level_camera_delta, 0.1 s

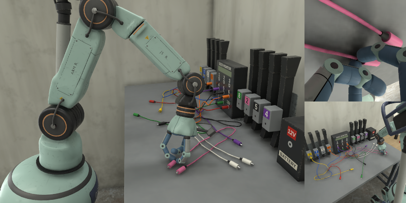R 53 444 661, -22 94 -26, -62 -34 -70, 18, tips 0 29 103, 10 6 134, -10 5 134. Base. Camera 447, -2 33 94, 100 6 0

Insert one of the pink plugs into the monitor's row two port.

R500500500500500500493t500499501i484491491m516491491 B500500500
